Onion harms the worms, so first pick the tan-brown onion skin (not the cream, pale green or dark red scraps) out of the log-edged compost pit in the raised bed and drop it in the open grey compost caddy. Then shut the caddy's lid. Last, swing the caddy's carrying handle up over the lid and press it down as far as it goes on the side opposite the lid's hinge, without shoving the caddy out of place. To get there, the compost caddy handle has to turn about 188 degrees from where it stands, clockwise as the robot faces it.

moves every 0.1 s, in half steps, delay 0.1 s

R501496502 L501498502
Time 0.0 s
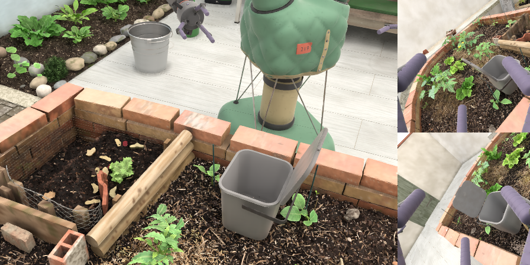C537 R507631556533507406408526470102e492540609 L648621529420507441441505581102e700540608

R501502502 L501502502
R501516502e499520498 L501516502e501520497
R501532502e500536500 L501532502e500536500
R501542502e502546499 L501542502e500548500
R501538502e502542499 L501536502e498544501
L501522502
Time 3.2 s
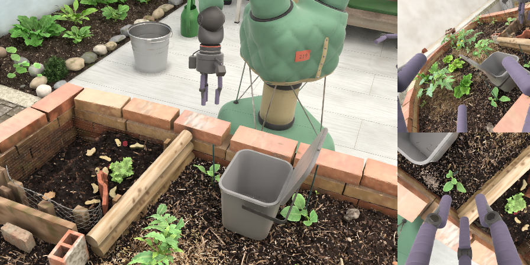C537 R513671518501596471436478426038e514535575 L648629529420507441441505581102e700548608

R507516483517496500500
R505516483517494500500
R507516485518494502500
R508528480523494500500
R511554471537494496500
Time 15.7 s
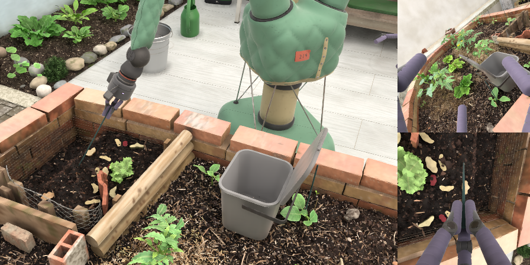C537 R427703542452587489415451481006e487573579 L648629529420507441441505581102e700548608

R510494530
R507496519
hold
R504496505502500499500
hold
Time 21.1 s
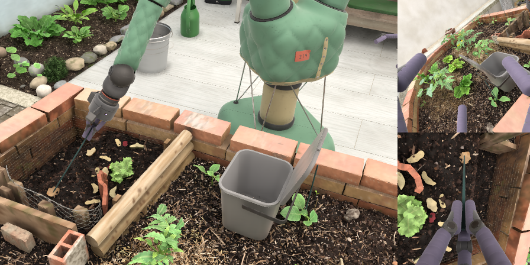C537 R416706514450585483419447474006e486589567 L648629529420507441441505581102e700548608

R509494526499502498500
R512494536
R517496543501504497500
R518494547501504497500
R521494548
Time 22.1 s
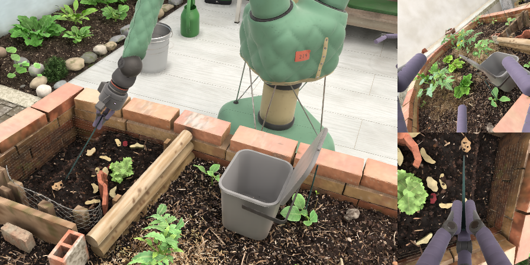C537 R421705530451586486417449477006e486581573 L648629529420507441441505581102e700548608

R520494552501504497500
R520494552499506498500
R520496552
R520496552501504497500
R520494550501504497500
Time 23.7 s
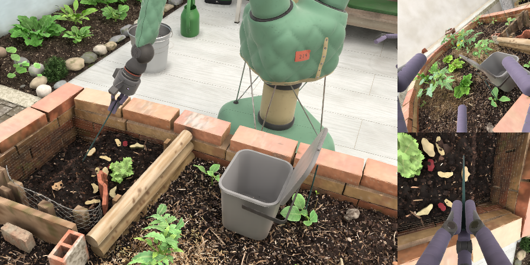C537 R430705552453588490414452482006e487572583 L648629529420507441441505581102e700548608

R472454442499498503500
R463466424499494503500
R454482410499492503500
R447492402499490504500
R446498400498488505500
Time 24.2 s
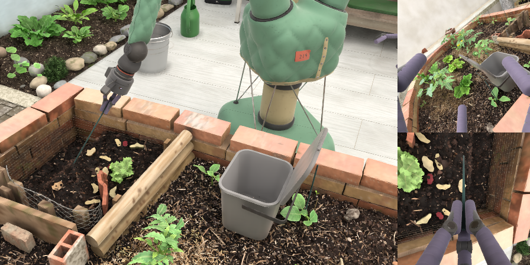C537 R424699541452587489415451481006e486571579 L648629529420507441441505581102e700548608

R446500398498488505500
R448506404498488505500
R451512413498490505500
R466524438
R479532465
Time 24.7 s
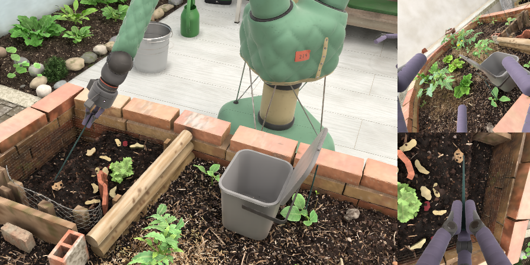C537 R413700521451586485418448475006e485582571 L648629529420507441441505581102e700548608

R494534487
R500530500
R505522507
R508514512
R512506515
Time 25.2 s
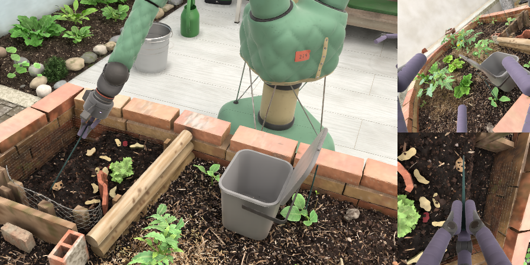C537 R411707517450585484419447474006e484591569 L648629529420507441441505581102e700548608

R515502520
R517498524
R519494525
R522494526501502497500
R522492526
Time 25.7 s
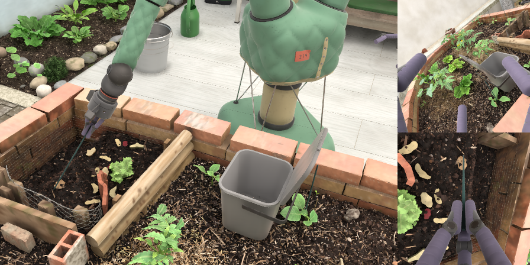C537 R413708520450585484419447474006e484589570 L648629529420507441441505581102e700548608

R520494527
R519494525
hold
hold
R504496505
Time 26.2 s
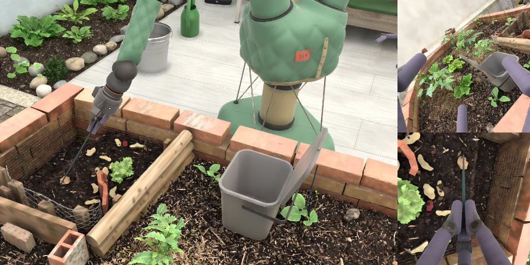C537 R417707525451586484418448474006e484585572 L648629529420507441441505581102e700548608

hold
hold
hold
R501494508499502498500
R503494514
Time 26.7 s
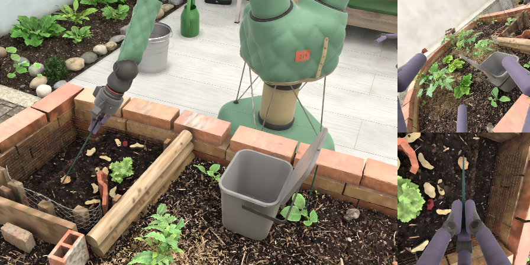C537 R418708526451586485418448474006e484585572 L648629529420507441441505581102e700548608

R506494523
R509496526500504500500
R510494530500504500500
R513494531
R513494531501504497500
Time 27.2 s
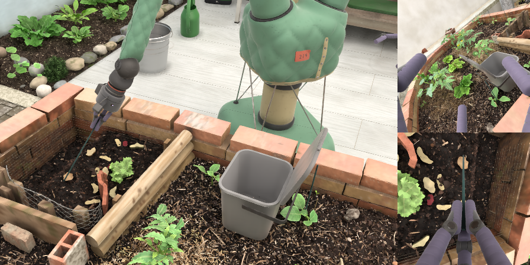C537 R419707530451586486417449476006e484583573 L648629529420507441441505581102e700548608

R513494531
R510494530501504497500
R512496528
R508496518
R506496511500502500500
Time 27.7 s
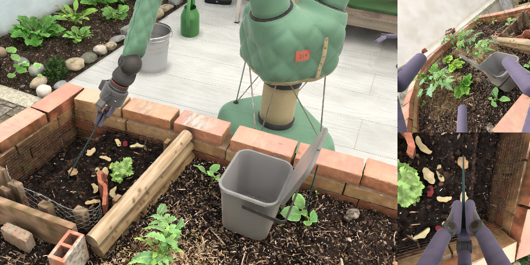C537 R421707535452587487416450478006e484580575 L648629529420507441441505581102e700548608

hold
hold
R501496502
hold
R501496504
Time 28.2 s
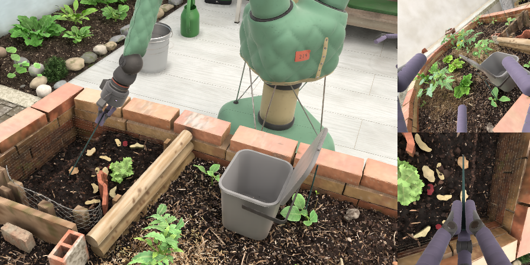C537 R421707536452587488416450478006e484580576 L648629529420507441441505581102e700548608

R504496511
R507494519500502500500
R509494526
R511494532499504498500
R514496535499504498500
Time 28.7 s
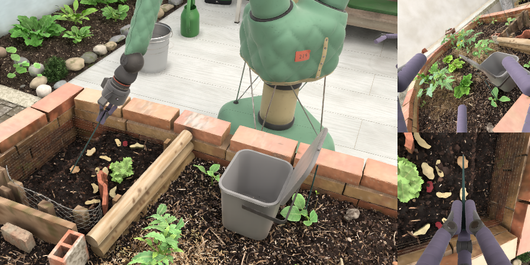C537 R422707539452587488416450479006e485579577 L648629529420507441441505581102e700548608

R512494534499504498500
R514496535501504497500
R514494533501504497500
R514494533
R510494530500504500500
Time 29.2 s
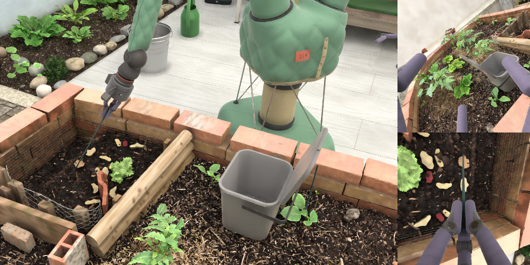C537 R424706545453588489415452481006e485577580 L648629529420507441441505581102e700548608

R508496523e498496505
Re496494501
hold
hold
hold
